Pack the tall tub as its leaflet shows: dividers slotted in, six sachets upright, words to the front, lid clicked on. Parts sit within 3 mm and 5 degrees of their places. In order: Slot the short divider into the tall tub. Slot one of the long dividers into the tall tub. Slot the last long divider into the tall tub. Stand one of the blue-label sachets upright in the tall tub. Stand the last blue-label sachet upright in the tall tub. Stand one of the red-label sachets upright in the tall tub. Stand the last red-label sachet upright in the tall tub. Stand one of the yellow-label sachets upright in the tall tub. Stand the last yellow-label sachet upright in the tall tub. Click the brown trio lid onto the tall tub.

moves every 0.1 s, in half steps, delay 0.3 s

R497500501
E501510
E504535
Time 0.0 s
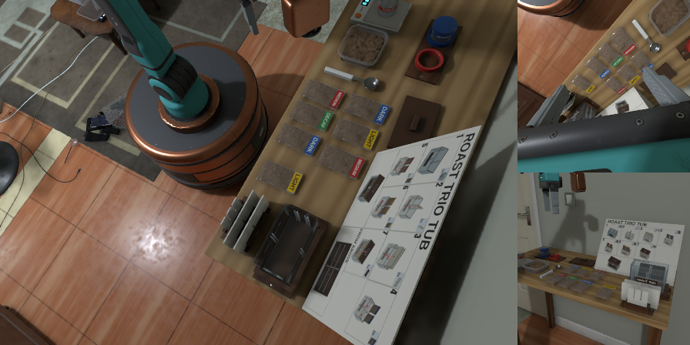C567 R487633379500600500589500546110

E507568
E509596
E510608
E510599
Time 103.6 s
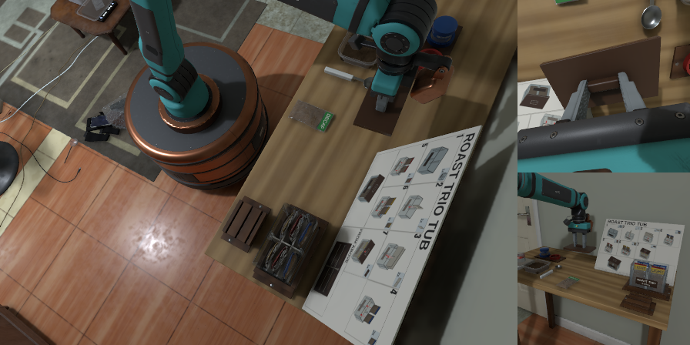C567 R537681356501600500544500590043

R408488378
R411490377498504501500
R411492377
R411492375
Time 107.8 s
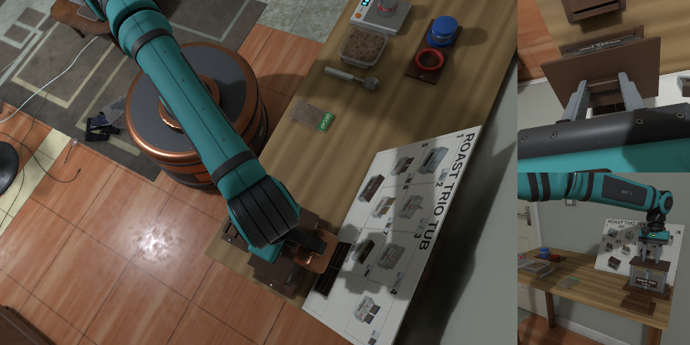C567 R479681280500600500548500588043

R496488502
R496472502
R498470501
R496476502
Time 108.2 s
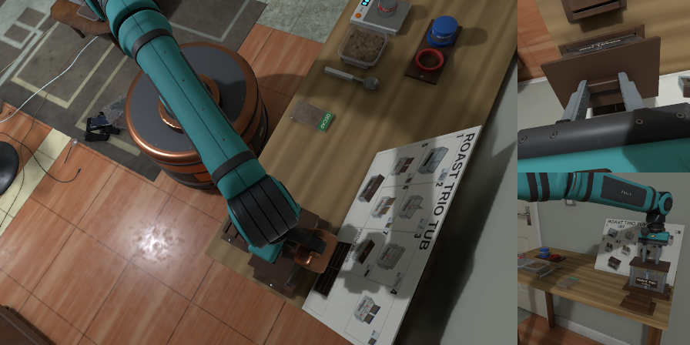C567 R479681280501600500548500588043

hold
hold
hold
hold
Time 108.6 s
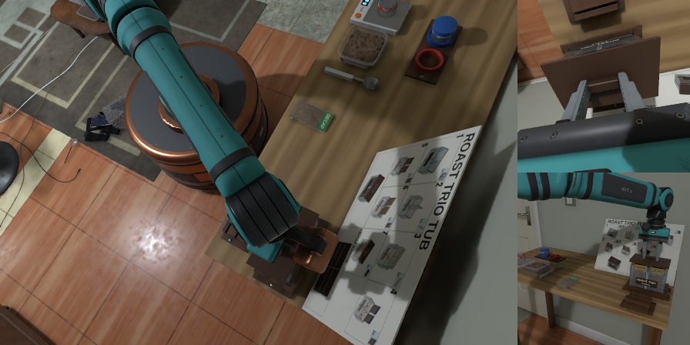C567 R479678280500600501548499588043

R497512499
R497524499501500502500
R497530499
R498528501
R498518501
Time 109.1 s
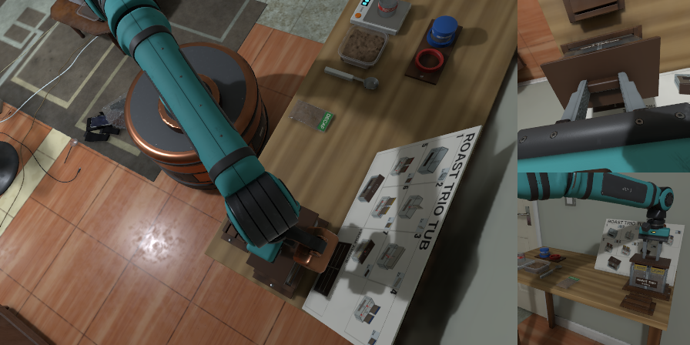C567 R479678280500600501548500588043

R498510501
hold
hold
hold
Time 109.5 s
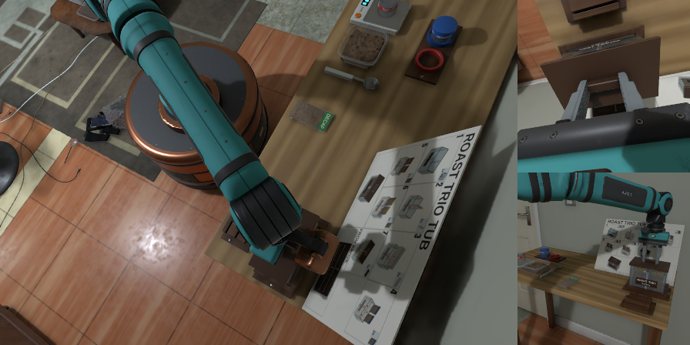C567 R480682280499600501548500588043

hold
R496508502
R496516502
R496522502
R497528502
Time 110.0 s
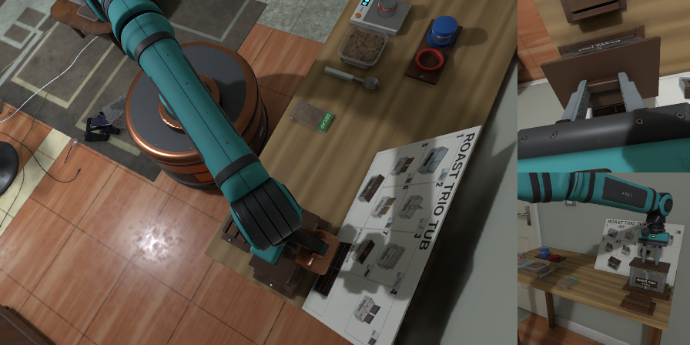C567 R479682280499600501548499587043

R496530500
R496528500
hold
hold
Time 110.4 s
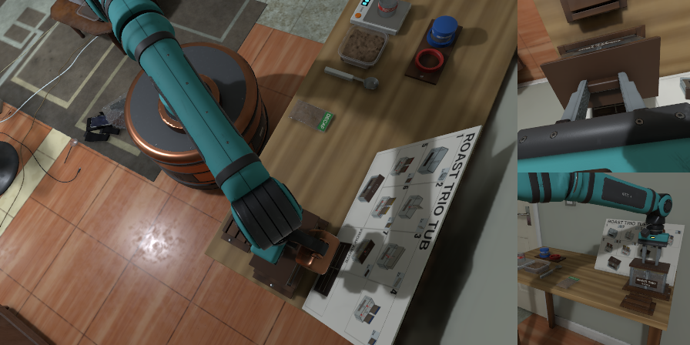C567 R480683280499600500548500587043

R496518500
R496508500
R494500501
R495492503
R495490503
hold
R495490503
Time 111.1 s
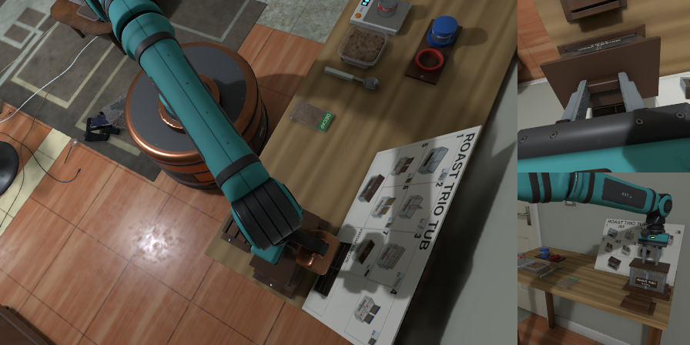C567 R480683280500600500548500587043

hold
hold
hold
R497504502
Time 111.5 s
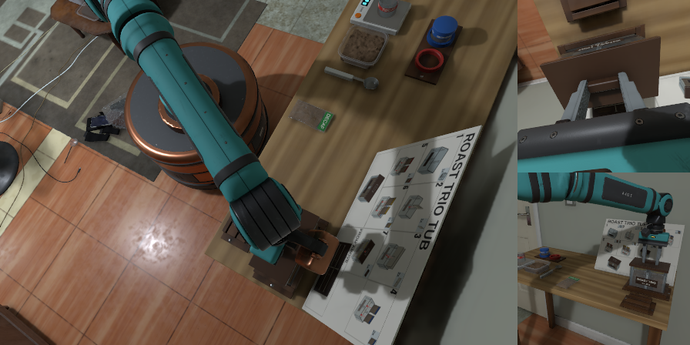C567 R480682280500600501548500587043

R497508502501500502517
R497510502
hold
hold
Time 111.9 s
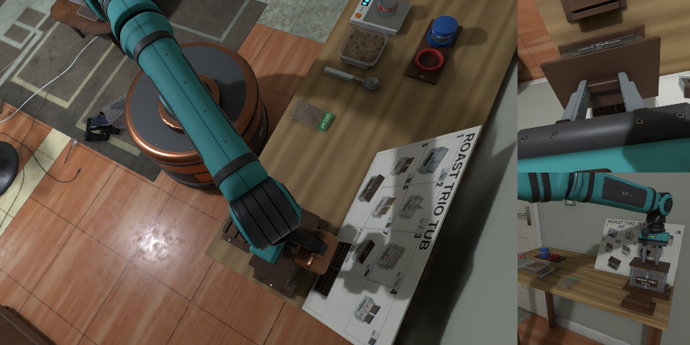C567 R480682280500600500548500587044

R497500499
R497484499
R496464500500500500540
R490436506500500500540
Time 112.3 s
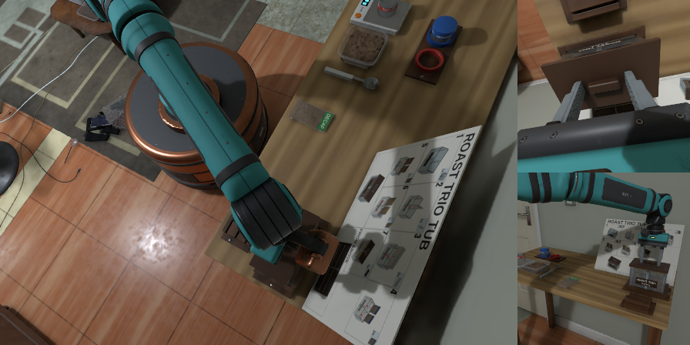C567 R479683280499600501549500587060

R479414512500500500540
R462406521500500500525
R449410528
R448428529
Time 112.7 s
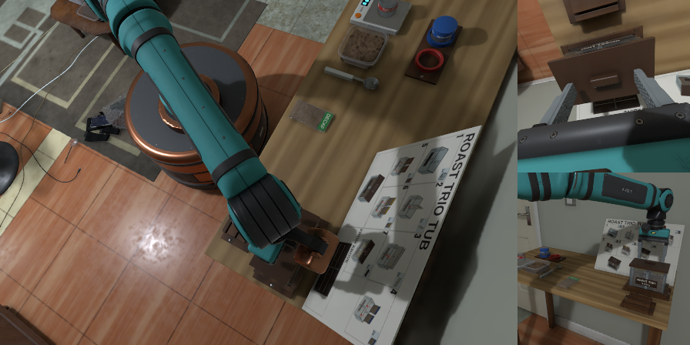C567 R479677280499600501548500587096

R456446524
R469468515
R482484508
hold
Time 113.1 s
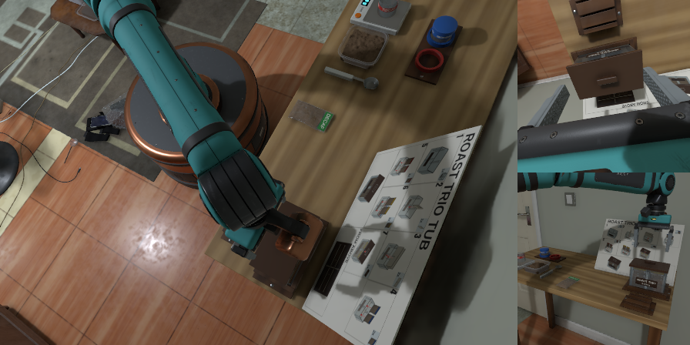C567 R472663284499600501548500587110

hold
hold
hold
hold
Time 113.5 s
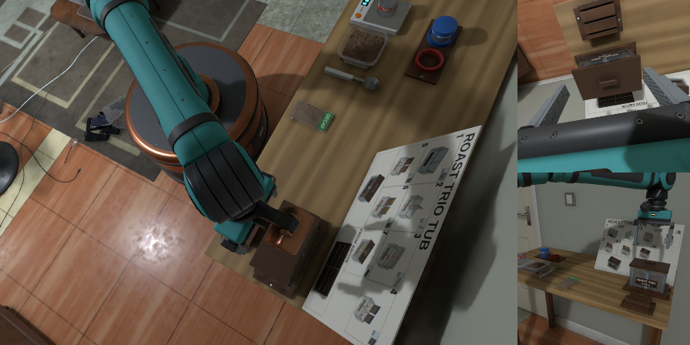C567 R470661285499600501549500587110

hold
hold
hold
hold
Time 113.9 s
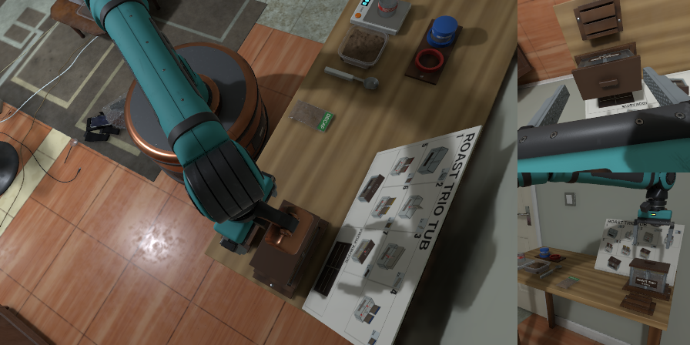C567 R470660285499600501549500587110

hold
hold
hold
hold
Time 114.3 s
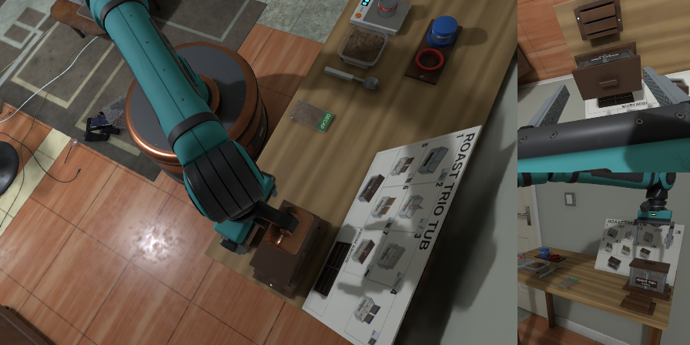C567 R470660285499600501549500587110

done
